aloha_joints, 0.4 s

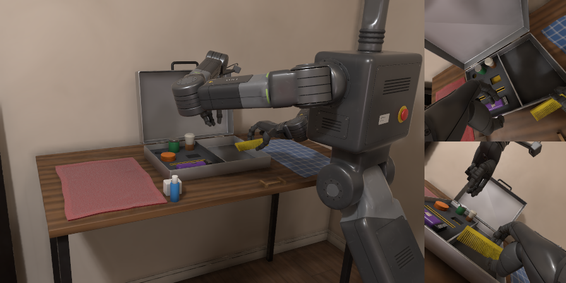R joints 72 19 -116 122 -7 -106 116, 417 -27 117, 56 0 -83, 82 -6 56, 33, tips 15 22 124, 24 70 125, 6 71 125, -10 42 56, -22 41 51. L joints 77 29 -70 90 68 -95 53, 496 111 203, -40 0 -92, -92 4 40, 33, tips 15 -24 124, 24 -72 125, 6 -71 125, -10 -40 66, -21 -39 59. Torso joints 356. Base. Camera -552 1003 560, 73 -61 -30, -63 -77 4
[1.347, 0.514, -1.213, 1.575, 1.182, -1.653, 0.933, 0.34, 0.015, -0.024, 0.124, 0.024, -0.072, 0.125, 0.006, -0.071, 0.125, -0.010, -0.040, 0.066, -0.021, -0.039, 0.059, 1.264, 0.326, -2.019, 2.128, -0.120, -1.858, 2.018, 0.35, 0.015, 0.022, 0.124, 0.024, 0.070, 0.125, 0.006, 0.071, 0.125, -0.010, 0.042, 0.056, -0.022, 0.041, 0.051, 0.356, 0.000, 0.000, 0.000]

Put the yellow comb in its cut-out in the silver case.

[1.409, 0.175, -1.247, 1.118, 1.232, -1.714, 0.922, 0.25, 0.015, -0.030, 0.123, 0.024, -0.067, 0.124, 0.006, -0.066, 0.124, -0.010, -0.040, 0.065, -0.021, -0.040, 0.058, 1.310, 0.372, -2.100, 1.998, -0.409, -1.740, 2.032, 0.19, 0.016, 0.036, 0.121, 0.023, 0.061, 0.124, 0.006, 0.064, 0.123, -0.010, 0.042, 0.057, -0.022, 0.041, 0.051, 0.357, 0.000, 0.000, 0.000]
